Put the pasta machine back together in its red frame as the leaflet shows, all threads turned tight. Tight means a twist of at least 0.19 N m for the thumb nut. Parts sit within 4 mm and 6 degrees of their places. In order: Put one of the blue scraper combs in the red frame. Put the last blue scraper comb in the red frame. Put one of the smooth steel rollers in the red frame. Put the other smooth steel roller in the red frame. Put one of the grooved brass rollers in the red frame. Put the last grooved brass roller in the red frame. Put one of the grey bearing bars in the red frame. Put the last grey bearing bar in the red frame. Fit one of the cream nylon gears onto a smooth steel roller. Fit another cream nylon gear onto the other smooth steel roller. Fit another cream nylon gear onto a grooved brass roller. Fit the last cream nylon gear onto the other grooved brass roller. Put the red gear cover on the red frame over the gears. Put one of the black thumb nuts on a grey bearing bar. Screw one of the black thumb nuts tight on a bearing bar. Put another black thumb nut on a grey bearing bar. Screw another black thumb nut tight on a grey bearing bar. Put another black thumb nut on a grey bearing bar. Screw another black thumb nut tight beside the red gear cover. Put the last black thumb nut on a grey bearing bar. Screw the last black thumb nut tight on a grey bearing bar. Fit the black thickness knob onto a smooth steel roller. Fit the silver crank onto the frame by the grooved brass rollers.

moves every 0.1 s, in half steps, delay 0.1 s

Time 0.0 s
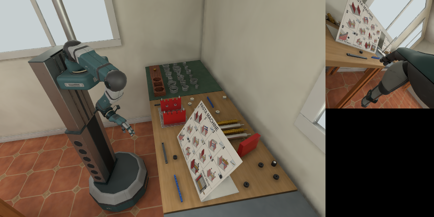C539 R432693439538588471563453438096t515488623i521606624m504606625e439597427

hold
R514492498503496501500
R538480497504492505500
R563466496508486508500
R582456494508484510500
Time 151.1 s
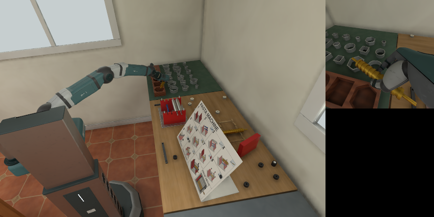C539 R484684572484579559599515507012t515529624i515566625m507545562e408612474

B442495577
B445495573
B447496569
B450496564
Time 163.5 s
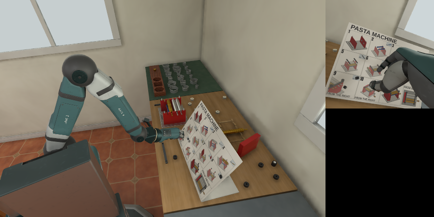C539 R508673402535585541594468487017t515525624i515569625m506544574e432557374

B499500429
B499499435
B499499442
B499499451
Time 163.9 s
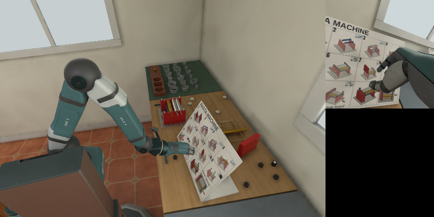C539 R517673379542585533589468468017t515525624i515569625m506544574e437557366

B499499460
B499499471
B499499483
R499500503 B499499492
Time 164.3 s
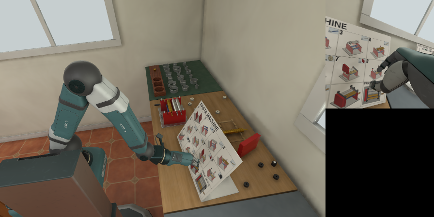C539 R520673365545585528585468459017t515525624i515569625m506544574e439557360

B503499494
B510499487
B519499479
B526499473
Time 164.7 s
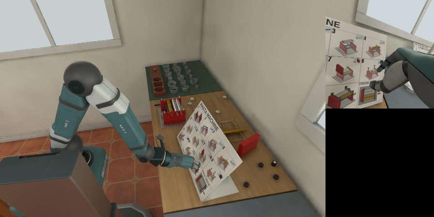C539 R520673363547585526583468455017t515525624i515569625m506544574e439557361

B533499468
B539498460
R500500500 B545498451
B550498443
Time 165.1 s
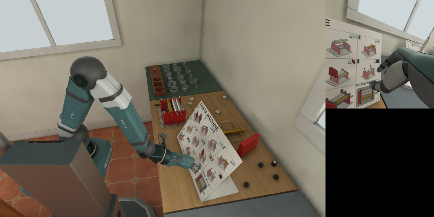C539 R521673361550585520577468445017t515525624i515569625m506544574e440557369

R502500499 B555497437
B558497430
B561497427
R500500500 B564496423
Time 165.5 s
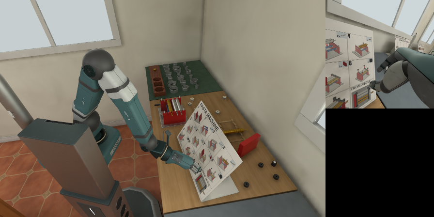C539 R522673359553585509564468430017t515525624i515569625m506544574e444557382

B565496420
B565496418
B564496419
R499500497 B564496419
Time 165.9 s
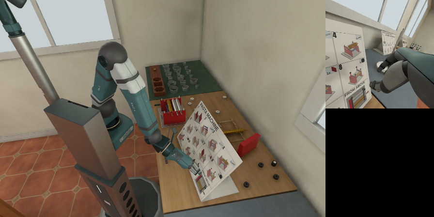C539 R522673356553585496546468417017t515525624i515569625m506544574e452557397

B562496422
B558496426
B554497430
B550497437
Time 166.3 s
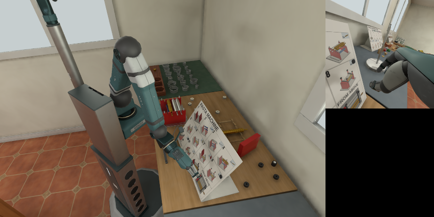C539 R522673353551585484525468409017t515525624i515569625m506544574e463557410

B545498443
R500500500 B539498451
B532499459
B525499468
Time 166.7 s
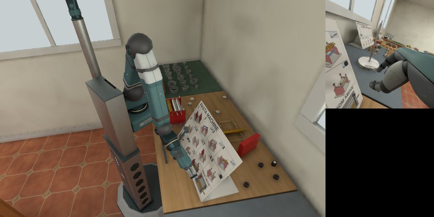C539 R521673352547585476509468406017t515525624i515569625m506544574e475557418

R500500500 B518499477
B510499486
R500500500
hold
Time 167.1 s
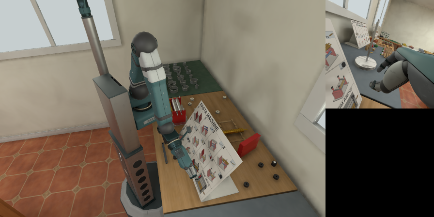C539 R522673351546585474505468406017t515525624i515569625m506544574e478557419

hold
hold
hold
hold
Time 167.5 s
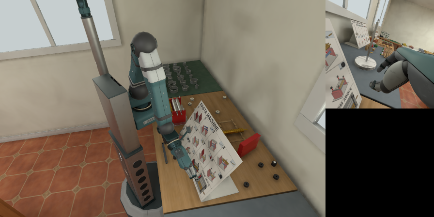C539 R521673351546585474505468405017t515525624i515569625m506544574e478557419

hold
hold
R513476510504498498500 B500500500
R528450519508496499500
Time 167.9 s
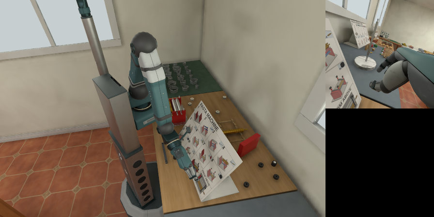C539 R521673351546585474505468405017t515525624i515569625m506544574e477557419

R539428531512494497500
R546418535514492498500
R552412536514492498500
R554408538516492498500
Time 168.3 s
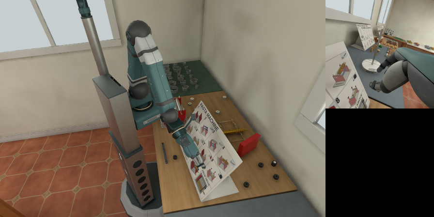C539 R530658358549586484509476403017t515525624i515569625m506544574e472550434

R554406540516492498500
R556410542516492500500
R563426551520490500500
R571446562522490500500
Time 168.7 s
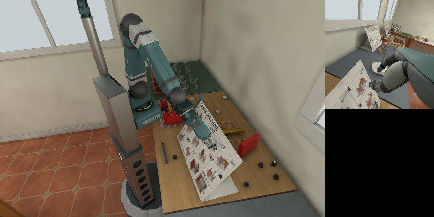C539 R542637368550587499515490402017t515525624i515569625m506544574e463545452

R576472573524490501500
R577490581526490503500
R577500587526488505500
R574502591525488507500
